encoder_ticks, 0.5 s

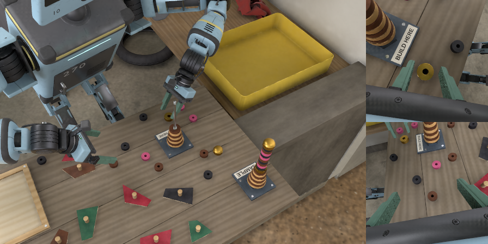R joints 134 66 -104 123 -63 45 -35, 451 -159 117, 12 70 -71, 99 -16 0, 110. L joints 132 54 -111 123 105 -47 149, 427 129 42, -1 -53 -85, -100 1 0, 47. Torso joints 356. Base. Camera 1081 -412 1033, -46 43 -78, 67 74 1
3571,2796,861,3451,1329,2563,1655,110,3551,2664,782,3450,3247,1508,3746,47,356,0,0,2048

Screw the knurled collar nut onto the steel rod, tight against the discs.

3571,2797,861,3451,1329,2563,1654,110,3524,2653,771,3443,3214,1532,3753,47,356,0,0,2048
